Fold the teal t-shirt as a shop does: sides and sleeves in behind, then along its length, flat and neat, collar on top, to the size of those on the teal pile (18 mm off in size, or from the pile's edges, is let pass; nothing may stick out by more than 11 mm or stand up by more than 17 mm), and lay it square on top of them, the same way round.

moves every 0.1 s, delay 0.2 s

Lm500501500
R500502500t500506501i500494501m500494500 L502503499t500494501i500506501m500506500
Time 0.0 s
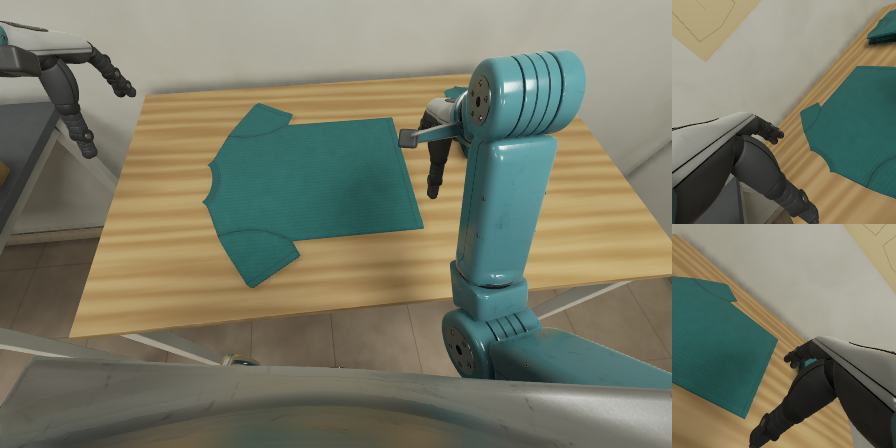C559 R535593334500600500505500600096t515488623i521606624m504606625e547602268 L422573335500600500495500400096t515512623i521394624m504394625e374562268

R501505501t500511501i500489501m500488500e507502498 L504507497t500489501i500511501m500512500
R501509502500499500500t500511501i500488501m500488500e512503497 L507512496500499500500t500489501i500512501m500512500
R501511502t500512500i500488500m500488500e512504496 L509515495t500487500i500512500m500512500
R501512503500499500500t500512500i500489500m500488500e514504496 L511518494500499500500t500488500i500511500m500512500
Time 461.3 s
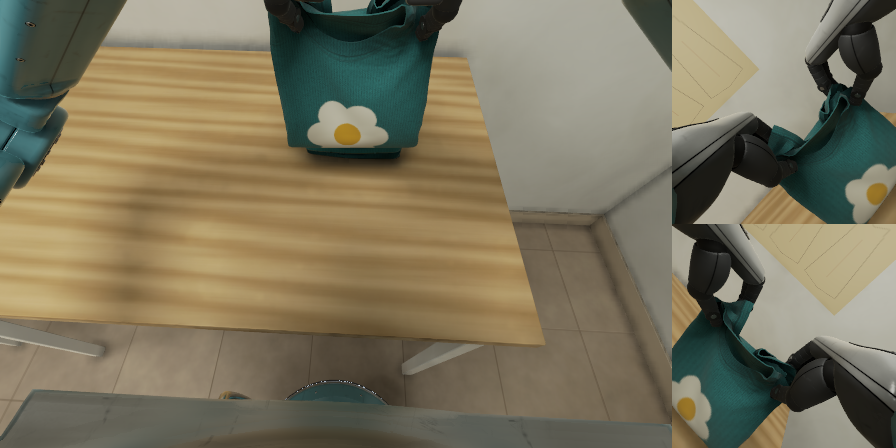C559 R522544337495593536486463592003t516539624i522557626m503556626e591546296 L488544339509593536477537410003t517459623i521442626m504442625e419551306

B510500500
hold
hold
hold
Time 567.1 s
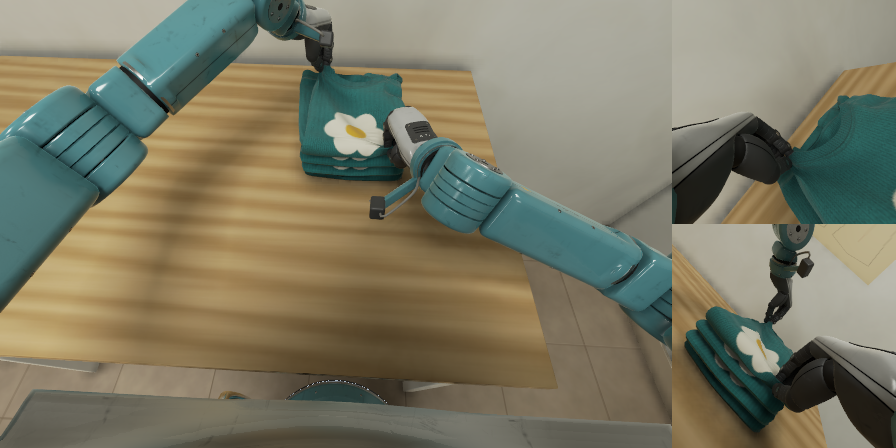C559 R523598344495588547486452587000t516543621i518559624m504558624e595585274 L491592391508599513467515407000t513451620i523445625m506447624e434559307

Rt503530483
Rm500488495
R500500500t503531483i497475488
R500499500t503532482
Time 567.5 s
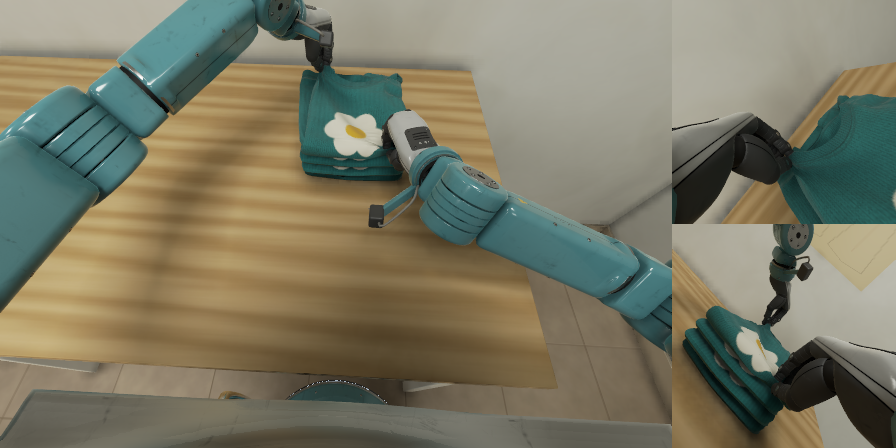C559 R523599344496586551486449585000t518543622i522557625m505557624e596586273 L491592391508599513467515407000t513451620i523445625m506447624e434559307

Rm501488494
Ri497475487
Rt503533481i497474487m502488494
hold
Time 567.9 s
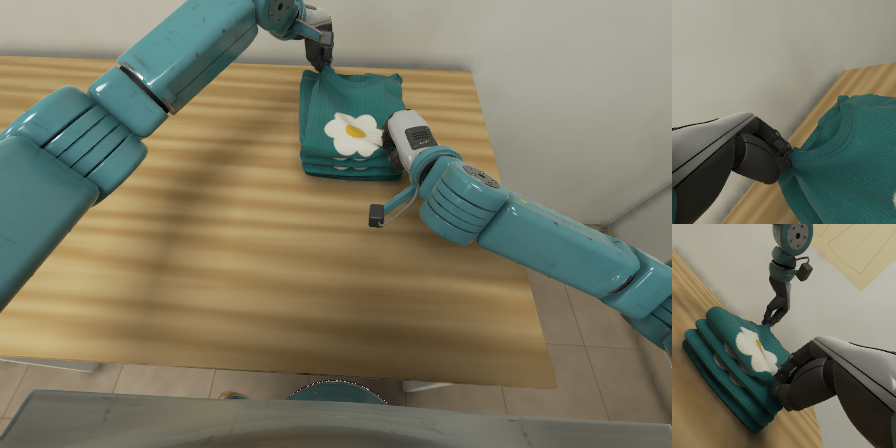C559 R523598344496586551486449585000t518543622i522557625m503556624e596586273 L491592391508599513467515407000t513451620i523445625m506447624e434559307

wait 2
R500500499
R499500498
R499499497
R499499496
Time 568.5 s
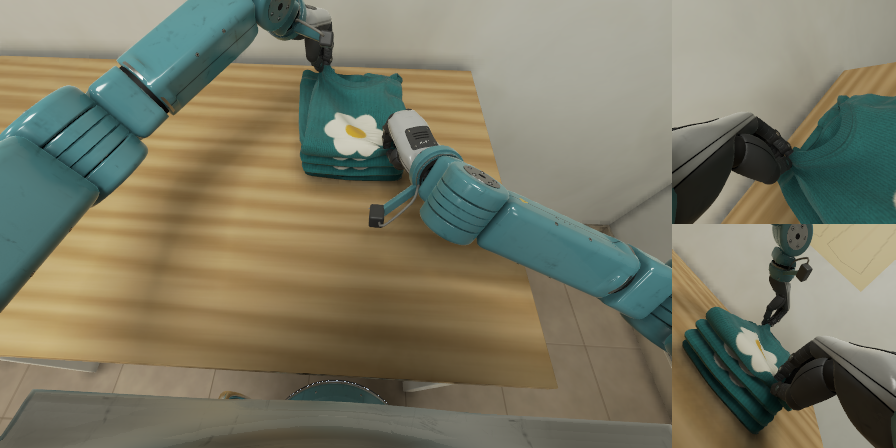C559 R523598344496586551486449585000t518543622i522557625m504556624e596586273 L491592391508599513467515407000t513451620i523445625m506447624e434559307

R499499495 L500500499
R500499495e502498500
R499500495e502498500 L500500499
R499500494 L500500499
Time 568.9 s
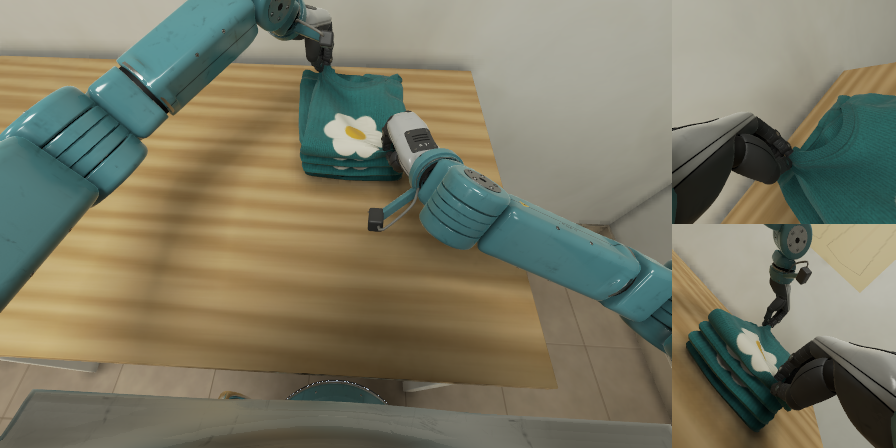C559 R522598342496586551486449585000t518543622i522557625m504556624e596587272 L491592391509599513467515407000t513451620i523445625m506447624e434559307

R498500493
R498500494 L500500499
R498501494
R499501494 L499500499
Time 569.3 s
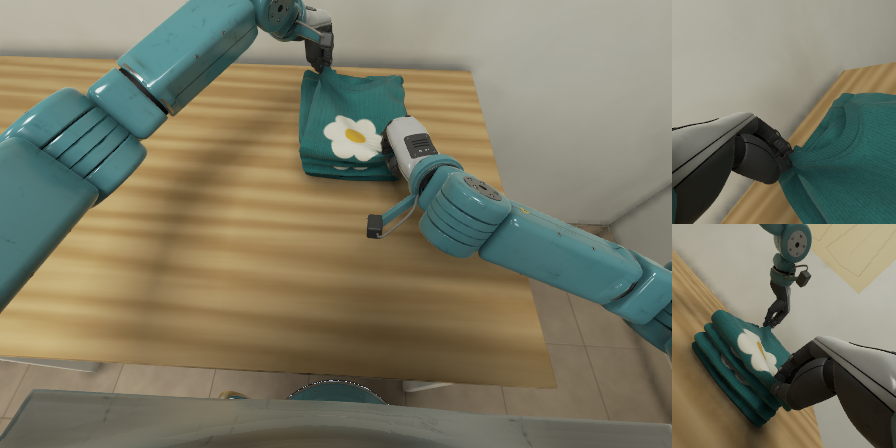C559 R522598340496586551486449585000t518543622i522557625m504556624e596586272 L491592391508599513467515407000t513451620i523445625m506447624e434560306

R499500495 L499500499
R499500496
R498500496
R499500497 L500500500
